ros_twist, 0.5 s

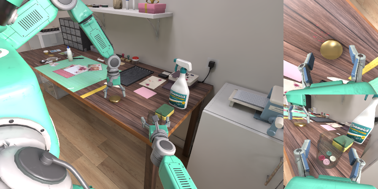R 522 -78 45, 64 76 -13, 77 -64 0, 101. L 511 233 31, 0 0 -100, -82 58 0, 94. Base. Camera 67 -460 540, 59 62 -52, 73 -68 3

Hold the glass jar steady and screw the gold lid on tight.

right_twist: {linear: {x: 0.003, y: 0.008, z: 0.001}, angular: {x: 0.00, y: 0.00, z: 0.00}}
right_gripper: {position: 0.101}
left_twist: {linear: {x: 0.001, y: 0.006, z: -0.037}, angular: {x: 0.00, y: 0.00, z: 0.00}}
left_gripper: {position: 0.094}
cmd_vel: {linear: {x: 0.000, y: 0.000}, angular: {z: 0.000}}
